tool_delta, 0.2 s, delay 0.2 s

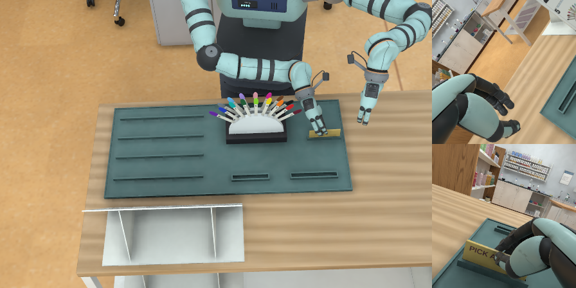R 261 1557 1132, 48 82 -31, -15 -27 -95, 0, tips 15 42 100, 18 53 107, 3 54 107. L 343 1352 1022, 0 100 0, 25 0 97, 16, tips 12 -25 104, 20 -53 105, 5 -53 105. Base. Camera 1605, -5 82 57, 100 6 0

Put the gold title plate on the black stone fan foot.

R520513450499500498501t500504498i501497500m500497499 L500500500t500500500i500500500m500500500 B500500500
